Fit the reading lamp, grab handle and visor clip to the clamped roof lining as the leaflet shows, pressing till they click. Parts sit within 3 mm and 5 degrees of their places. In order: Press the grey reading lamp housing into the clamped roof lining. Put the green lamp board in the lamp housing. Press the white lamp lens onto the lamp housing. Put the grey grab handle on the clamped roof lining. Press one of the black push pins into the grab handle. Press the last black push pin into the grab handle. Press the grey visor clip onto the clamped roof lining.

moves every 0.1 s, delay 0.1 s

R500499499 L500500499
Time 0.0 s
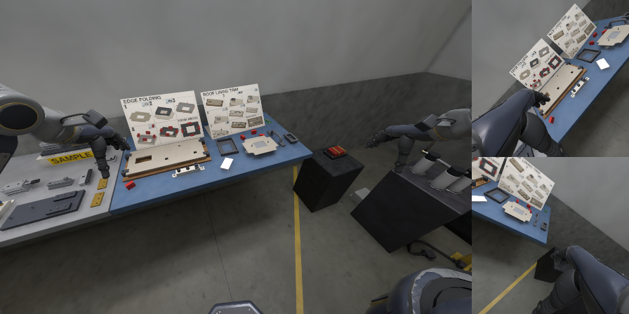C541 R616582344500600500492500600096t515488623i521606624m504606625r487607622l472604602e622579258 L412577335500600500507500400096t515512623i521394624m504394625r487393622l472396602e373571259 E495541

B502499501
B506496502
B513492504
B520488506
B526484508
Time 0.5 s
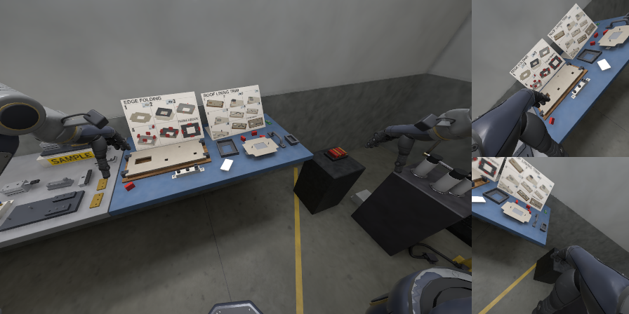C540 R616582345500600500492500600096t515488623i521606624m504606625r487607622l472604602e622579258 L412577336500600500508500400096t515512623i521394624m504394625r487393622l472396602e374571260 E495541

B532480510
B537477511
L500499499 B542474513
R500500499 B547472514
L500499499 B551469516
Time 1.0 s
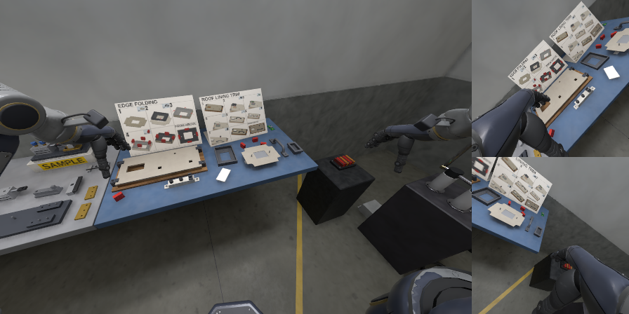C541 R616582345500600500492500600096t515488623i521606624m504606625r487607622l472604602e621579255 L412577336500600500507500400096t515512623i521394624m504394625r487393622l472396602e372571258 E495541

B554467517
B557465518
B559465518
B560464518
B560463518
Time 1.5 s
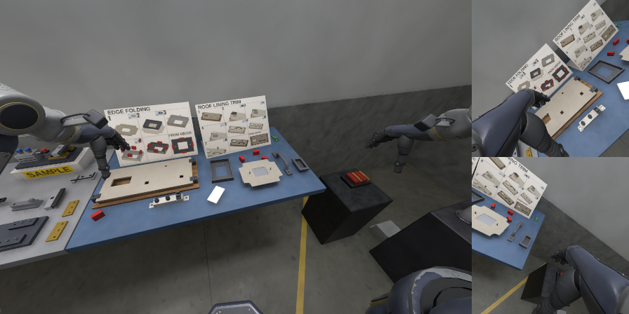C541 R615582344500600500492500600096t515488623i521606624m504606625r487607622l472604602e620579254 L412577336500600500507500400096t515512623i521394624m504394625r487393622l472396602e372571257 E495541

B561463519
B560464519
B558465518
B556466517
B553467516
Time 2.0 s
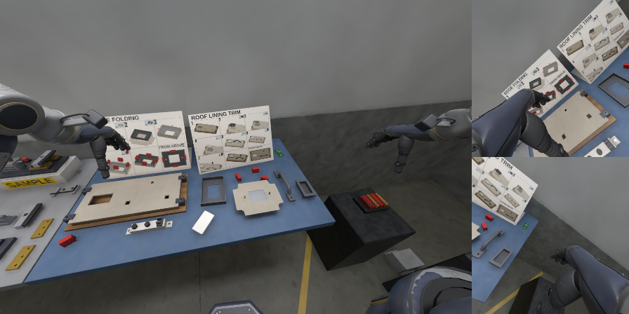C541 R615582344500600500492500600096t515488623i521606624m504606625r487607622l472604602e620579254 L412577335500600500507500400096t515512623i521394624m504394625r487393622l472396602e372571257 E495541

B550470516
B545473514
B541475512
B535478511
B530482510
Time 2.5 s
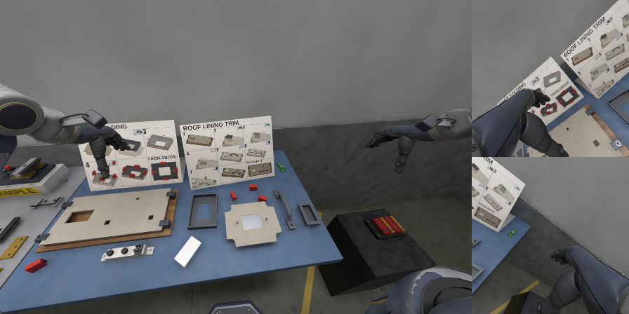C541 R615582344500600500492500600096t515488623i521606624m504606625r487607622l472604602e620579255 L412577335500600500508500400096t515512623i521394624m504394625r487393622l472396602e372571257 E495541

B524485508
B518489505
B511493503
hold
hold
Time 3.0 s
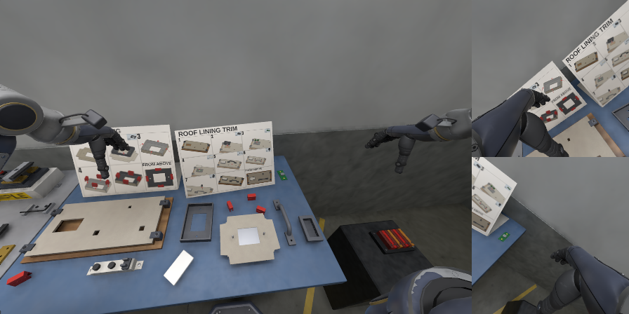C541 R615582343500600500492500600096t515488623i521606624m504606625r487607622l472604602e621579256 L412577335500600499507499400096t515512623i521394624m504394625r487393622l472396602e373571258 E495541

hold
hold
hold
hold
hold
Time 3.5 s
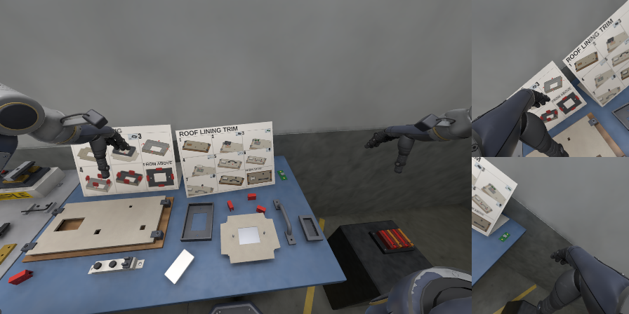C541 R615582344500600500492500600096t515488623i521606624m504606625r487607622l472604602e622579258 L412577336500600500507500400096t515512623i521394624m504394625r487393622l472396602e373571259 E495541

hold
hold
E506501
E524504
E542507
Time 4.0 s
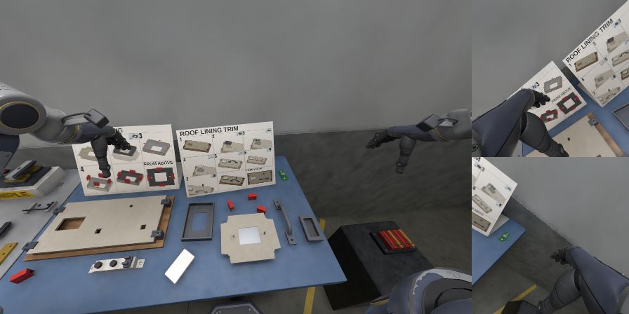C541 R617582343500600500494500600096t515488623i521606624m504606625r487607622l472604602e622579256 L413577337500600500506500400096t515512623i521394624m504394625r487393622l472396602e374571261 E496541

E548508
E535506
hold
hold
hold
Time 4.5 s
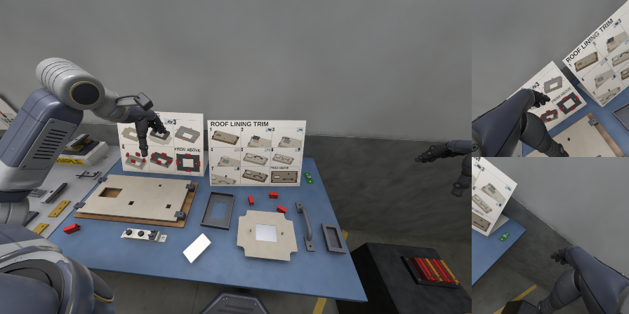C542 R636581320500600500512500599096t515488623i521606624m504606625r487607622l472604602e625578234 L434576350500600500488500401096t515512623i521394624m504394625r487393622l472396602e382570283 E507543

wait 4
Lr500502501
Li501500500m501500500r500525500l501510505
Li502500500m502500500r501555484l504540505
Li502500500r502560458l507562484
Lr502539446l506552457
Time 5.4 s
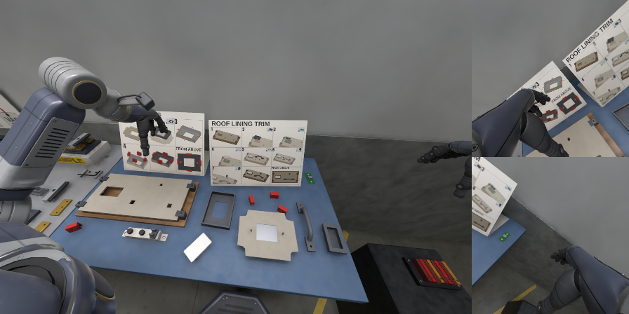C543 R636581319500600500513500599096t515488623i521606624m504606625r487607622l472604602e625578233 L435576351500600500487500401096t515512623i522395624m505394625r488435615l474422610e382570284 E507543

Ll503525456
Li501500500l500503472
Lr500500496l500500493
L503501498500501500500t500495501i500508501m500505500l501499496
L515505494500505500500t500488501i500515501m500512500
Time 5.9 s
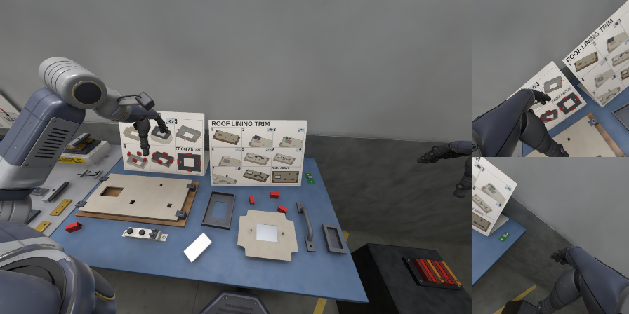C543 R636581319500600500513500599096t515488623i521606624m504606625r487607622l472604602e625578233 L435576351500600500487500401096t515512623i524395624m506394625r490460567l478462562e382570284 E507543

L529509489500509500500i500514501m500512500
L540513486500512500500t500488500i500504500m500512500l500500499
L546515484500514500500t500494500i500503500m500505500e512506516
L549515483500515500500t500498500i500499500m501500500e512505517
L549515482500515499500t500490501i500506500m500504500r500500499l500500499e514506518
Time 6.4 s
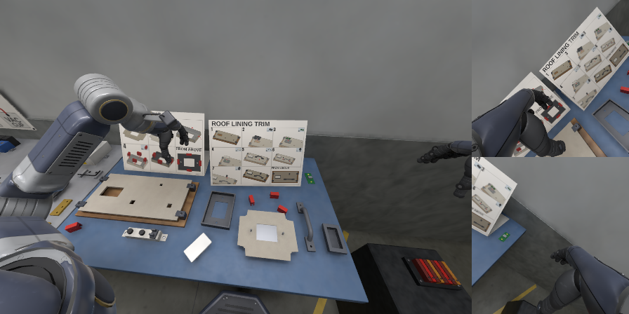C543 R636581319500600500513500599096t515488623i521606624m504606625r487607622l472604602e625578233 L454583345499600500468499405072t515496624i524409626m506409625r490460566l479461560e386573289 E507543

L549516482500515499500t500498500i500499500m500501500l501500500e517507520
L548516483500516499500t500491500i500503500m500505500l501500499e520506521
L548515483500516500500t500504500i500499500m501500500l500500501e521505522
L548515483500515500500m501500500e525505523
L549516483500515499500t500505500m500499500r500500501e529505523
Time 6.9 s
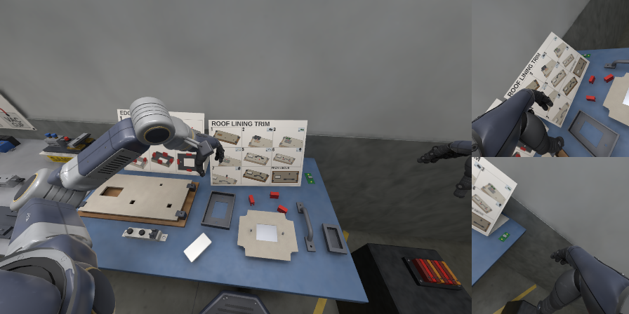C543 R636581319500600500513500599096t515488623i521606624m504606625r487607622l472604602e625578233 L481591335499600500441499419065t515492625i524411626m507412625r490460566l479461559e396576301 E507543

L549516483500515499500e530505522
L548515483500515499500l501500500e530504520
L548515483501515499500
L548516482501515499500
L548516482500515500500
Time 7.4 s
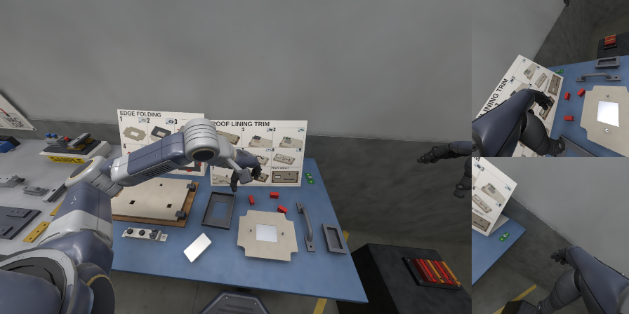C543 R636582318500600500513500599096t515488623i521606624m504606625r487607622l472604602e625578233 L508601326500600500421500439069t515495625i524411626m506411625r490460566l479461560e412578312 E507543

L547515483500515500500e538503514
L547515483500515499500e538503511
L548515483500515499500e539504509
L548515483500515499500e541505506
L548515483500515499500e542506503
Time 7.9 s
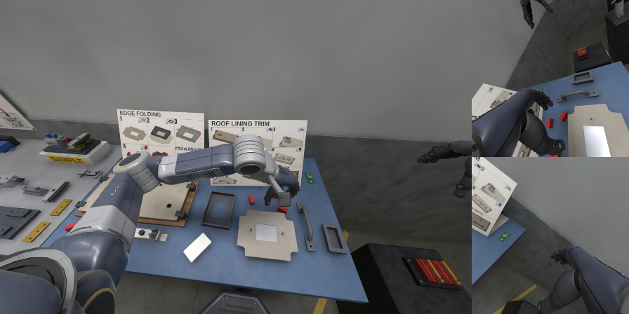C543 R636581318500600500513500599096t515488623i521606624m504606625r487607622l472604602e625578233 L535609317499600500407499464069t515495625i524411626m506411625r490460566l479461560e434580319 E507543

L548515483500515499500e542504501
L547516483500515499500e543504498
L547515484501515499500e543504495
L547515484501514499500e543504492
L545515485500514499500e542502490
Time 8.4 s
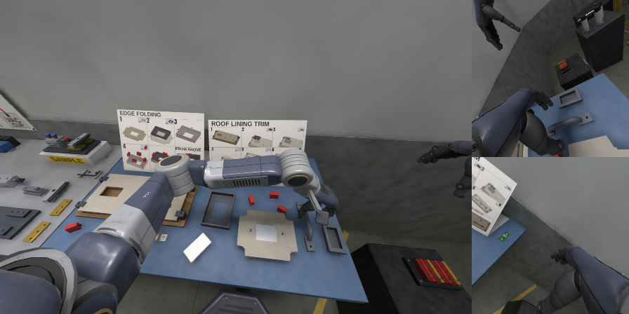C543 R636581318500600500513500599096t515488623i521606624m504606625r487607622l472604602e624578233 L562618308499600500400499492069t515495625i524411626m506411625r490460566l479461560e458582319 E507543

L542516486500513499500e539504487
L537518488500511498500e535505486
L528521490500509499500
L519522493500506499500
L510521497500503499500
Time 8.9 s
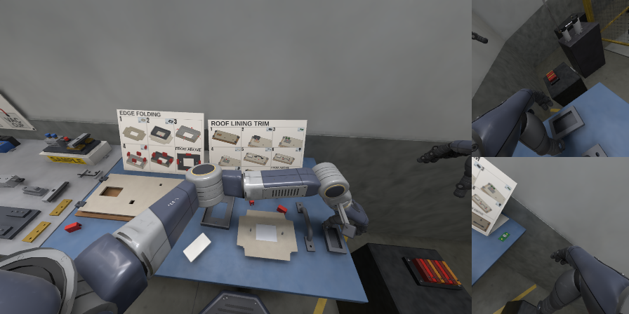C543 R636581319500600500513500599096t515488623i521606624m504606625r487607622l472604602e624578233 L582629301499600500401499513069t515495625i524411626m506411625r490460566l479461560e478583312 E507543

L502518499
L498509500
L498502500
hold
hold
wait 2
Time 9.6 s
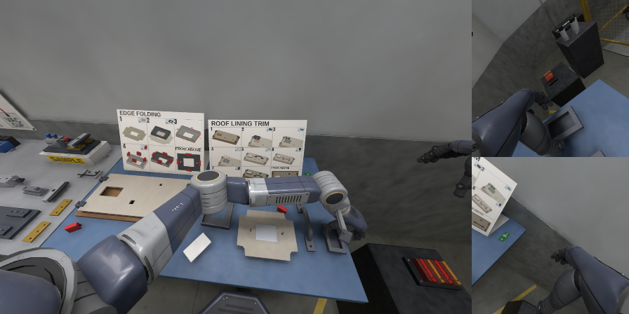C543 R636581319500600500513500599096t515488623i521606624m504606625r487607622l472604602e624578233 L584635301500600500401500515069t515495625i524411626m506411625r490460566l479461560e480587310 E507543

L498498499
hold
hold
L498500498
L499507499
L499515500501501499500
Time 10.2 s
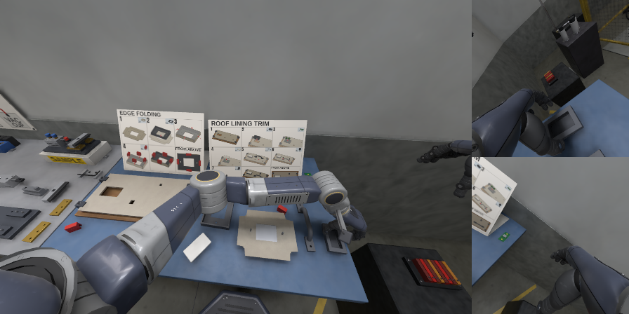C543 R636581319500600500513500599096t515488623i521606624m504606625r487607622l472604602e624578233 L583635301500600500401500515069t515495625i524411626m506411625r490460566l479461560e480587310 E507543

L499516499
L498513499500500500500t500497500i500503500m500504500
L498511499t500496500m500505500
L499509499i500504500m500505500
L499505499t500496500i500504500m500505500
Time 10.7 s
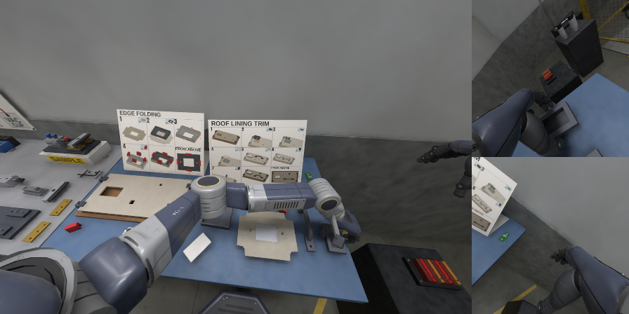C543 R636581319500600500513500599096t515488623i521606624m504606625r487607622l472604602e624578233 L583643301500600500401500515063t515492625i524414626m506415625r490460566l479461560e480591308 E507543

Lt500496500i500504500m500505500
Li500504500m500505500
Lt500496500i500505500m500505500
Lt500501500m500500499
Li500505500m500499500
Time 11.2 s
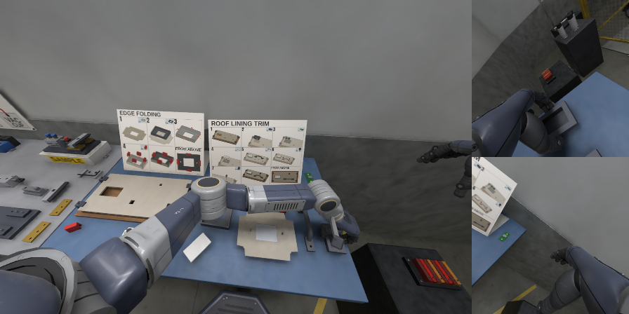C543 R636581319500600500513500599096t515488623i521606624m504606625r487607622l472604602e624578233 L583644301500600500401500515054t515489625i524420626m506421626r490460566l479461560e480592308 E507543

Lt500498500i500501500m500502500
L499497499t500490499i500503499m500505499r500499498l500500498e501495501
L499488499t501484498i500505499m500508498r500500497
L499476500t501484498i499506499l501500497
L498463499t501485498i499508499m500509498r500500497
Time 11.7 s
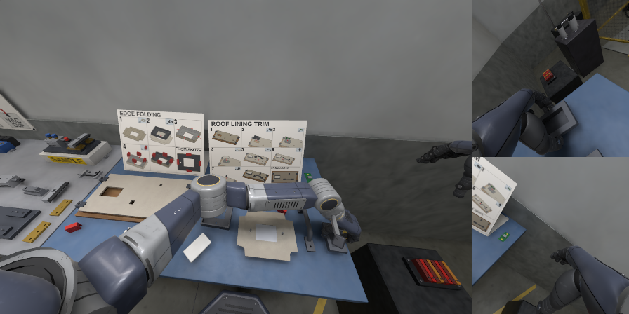C543 R636582319500600500513500599096t515488623i521606624m504606625r487607622l472604602e624578233 L583641301500600500401500515052t516488624i524421625m507421625r490460564l479461558e480590309 E507543

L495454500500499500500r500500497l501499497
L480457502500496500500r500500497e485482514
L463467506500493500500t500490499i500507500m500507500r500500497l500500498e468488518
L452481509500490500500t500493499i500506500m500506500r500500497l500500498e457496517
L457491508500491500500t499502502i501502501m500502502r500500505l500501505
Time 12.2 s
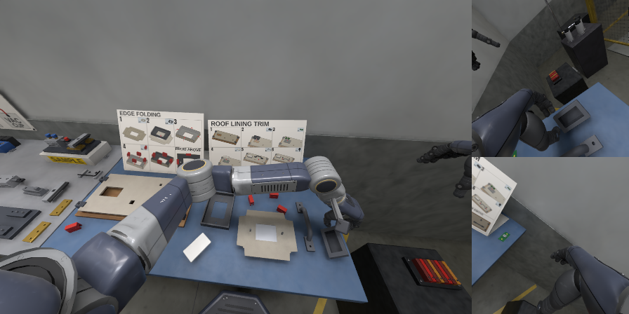C543 R636582319500600500513500599096t515488623i521606624m504606625r487607622l472604602e624578233 L573621303501600501400501508025t516472623i523431625m506432624r490460560l479460555e472582315 E507543

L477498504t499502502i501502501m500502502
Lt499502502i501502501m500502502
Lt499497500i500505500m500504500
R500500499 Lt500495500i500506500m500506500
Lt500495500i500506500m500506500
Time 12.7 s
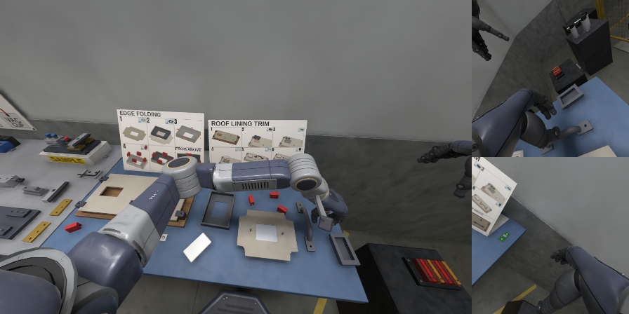C543 R636581318500600500513500599096t515488623i521606624m504606625r487607622l472604602e624578233 L565620305500600501400500502020t515471624i524436625m506437625r490460566l479461560e462583318 E507543

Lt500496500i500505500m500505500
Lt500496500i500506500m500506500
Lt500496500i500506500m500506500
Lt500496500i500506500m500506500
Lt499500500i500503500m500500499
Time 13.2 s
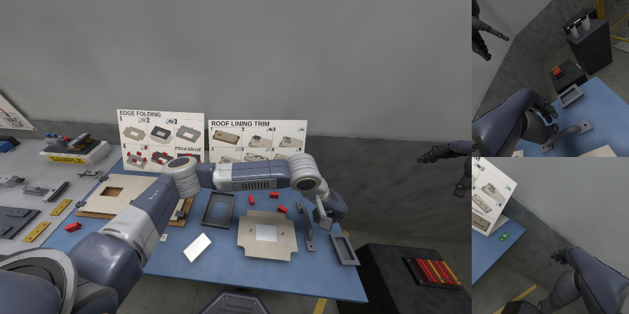C543 R636581319500600500512500599096t515488623i521606624m504606625r487607622l472604602e624578233 L565620305500600501400500502004t515465624i524445626m507446626r490460566l479461560e462583318 E507543

L507501495t500509500i500487500m500486500
L517503489t500518500i500477500m500477500
L527506483t500525500i500476500m500474500
L534508480500500500500t500523500i499476499m500476500
L534510480e535497487
